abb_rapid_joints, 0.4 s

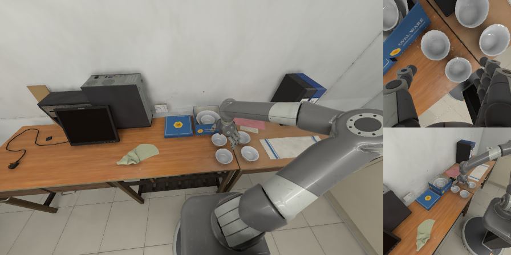R joints 75 52 84 125 130 -76 23, 514 -107 935, 13 -13 -98, -71 -70 -1, 145, tips 0 -85 176, 30 84 178, 0 83 178, -30 83 178. Torso joints 734. Base. Head -5 48. Camera 19 150 1601, 67 -6 -74, -9 -100 0
MoveAbsJ [74.5,51.5,83.5,124.8,129.9,-75.7,22.9], vmax, fine, tool0;
g_MoveTo 145.4;
Set_thumb [0.0,-85.3,175.6];
Set_index [30.3,83.6,178.4];
Set_middle [0.0,83.4,178.2];
Set_ring [-30.3,83.2,178.1];
Set_torso [733.5];
Set_base [0.0,0.0,0.0];
Set_head [-5.1,48.0];

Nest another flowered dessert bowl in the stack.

MoveAbsJ [82.0,52.3,82.7,136.2,121.0,-70.2,26.2], vmax, fine, tool0;
g_MoveTo 145.6;
Set_thumb [0.0,-85.2,175.5];
Set_index [30.3,83.5,178.5];
Set_middle [0.0,83.8,178.3];
Set_ring [-30.3,82.6,177.8];
Set_base [0.2,0.0,0.0];
